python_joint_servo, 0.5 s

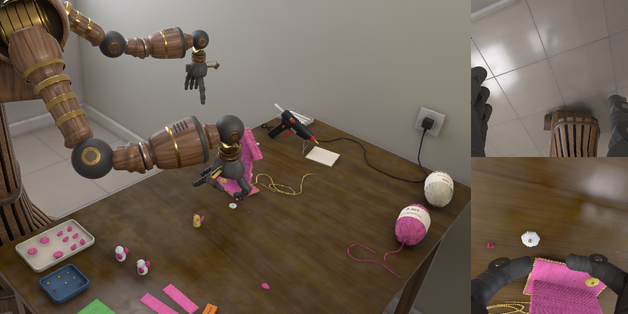R joints 16 41 86 47 -96 -128, 539 -482 32, 12 11 -99, -60 80 1, 32, tips 0 -26 129, 23 100 131, 0 24 131, -23 102 129. L joints 48 0 48 0 -96 90, 699 236 13, 0 0 -100, 0 -100 0, 126, tips 0 76 145, 23 -74 147, 0 -74 147, -23 -74 147. Torso joints 700. Camera 69 -1421 814, 39 76 -53, 91 -40 9
right.servo_j([0.275, 0.713, 1.503, 0.815, -1.676, -2.236])
right.gripper.move(0.032)
right.move_thumb(0.000, -0.026, 0.129)
right.move_index(0.023, 0.100, 0.131)
right.move_middle(0.000, 0.024, 0.131)
right.move_ring(-0.023, 0.102, 0.129)
left.servo_j([0.831, -0.001, 0.840, -0.001, -1.671, 1.570])
left.gripper.move(0.126)
left.move_thumb(0.000, 0.076, 0.145)
left.move_index(0.023, -0.074, 0.147)
left.move_middle(0.000, -0.074, 0.147)
left.move_ring(-0.023, -0.074, 0.147)
torso.move(0.700)

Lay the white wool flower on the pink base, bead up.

right.servo_j([0.324, 0.695, 1.427, 0.743, -1.707, -2.344])
right.move_index(0.023, 0.103, 0.128)
left.servo_j([0.832, -0.001, 0.838, -0.001, -1.671, 1.570])
